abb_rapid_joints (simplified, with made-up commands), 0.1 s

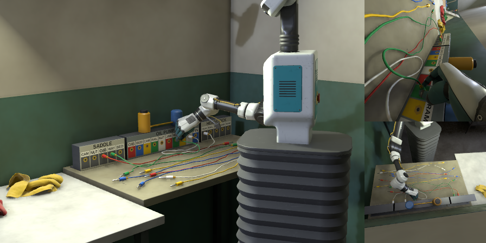R joints 22 46 74 74 -56 -94, 561 -513 874, 56 -29 -78, 47 88 0, 0, tips 16 36 124, 16 58 126, 7 45 63, -10 43 56, -22 41 51. Torso joints 359. Base. Camera -173 1760 1442, 30 -93 -20, -95 -30 -1
MoveAbsJ [22.0,45.7,74.1,74.0,-56.4,-94.4], v10, fine, tool0;
g_MoveTo 0.0;
Set_thumb [15.9,36.4,124.3];
Set_index [16.4,58.1,125.6];
Set_middle [6.9,44.6,62.9];
Set_ring [-10.1,42.6,55.8];
Set_little [-22.3,41.3,51.3];
Set_torso [358.8];
Set_base [0.0,0.0,0.0];

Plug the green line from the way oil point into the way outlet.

MoveAbsJ [24.4,44.9,71.2,73.5,-57.1,-96.2], v150, fine, tool0;
Set_thumb [22.8,79.3,98.3];
Set_index [25.4,16.1,97.6];
Set_middle [6.9,44.7,63.6];
Set_ring [-10.2,42.8,55.4];
Set_little [-21.8,41.4,51.6];
Set_base [0.0,-0.2,0.0];
